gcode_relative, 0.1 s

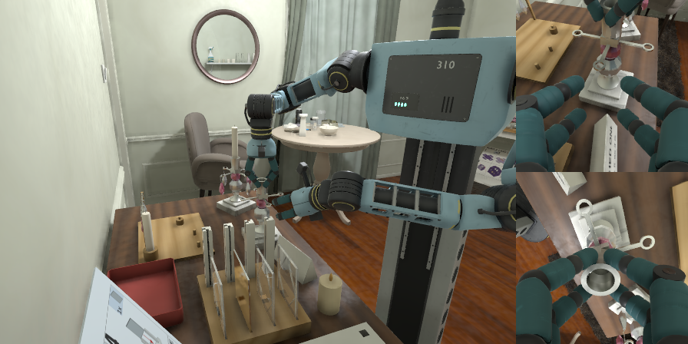R 312 -349 978, -1 0 -100, 72 -70 -1, 4, tips 19 -11 129, 19 9 129, -19 13 130, -19 -15 130. L 346 -226 950, -15 -86 -49, -98 17 0, 32, tips 19 24 131, 19 -24 131, -19 -24 131, -19 24 131. Base. Camera 926 262 1306, -66 -68 -32, -71 70 0

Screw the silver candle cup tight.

T1 G91 G1 X0.0 Y0.0 Z0.0 A-0.1 B0.1 C-12.6 S0.0
T2 G91 G1 X0.1 Y-3.4 Z-2.4 A0.1 B-0.2 C-0.1 S32.4
